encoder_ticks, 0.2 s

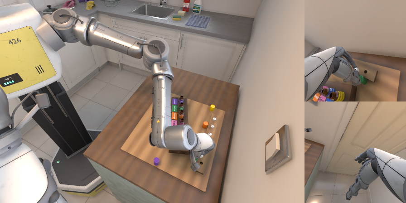R joints 81 37 -47 93 -126 98 -120, 661 -27 326, 0 0 -100, 100 0 0, 104, tips 9 -10 133, 25 112 135, 7 113 135, -11 113 131. L joints 67 50 -85 77 50 -88 124, 753 406 68, 2 5 -100, -27 -96 -5, 2, tips 18 -37 122, 19 -64 123, 7 -47 69, -11 -45 61. Torso joints 814. Base. Camera 843 67 699, -52 44 -73, 64 77 0
2969,2473,1511,3103,612,3158,686,104,9,-10,133,25,112,135,7,113,135,-11,113,131,2814,2615,1086,2930,2620,1051,3462,2,18,-37,122,19,-64,123,7,-47,69,-11,-45,61,814,0,0,2048

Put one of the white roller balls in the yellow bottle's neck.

2971,2473,1512,3101,613,3159,685,104,9,-10,133,25,112,135,7,113,135,-11,113,131,2830,2719,1075,3121,2605,1030,3464,0,19,-49,118,21,-53,118,7,-48,68,-11,-45,61,811,0,0,2048
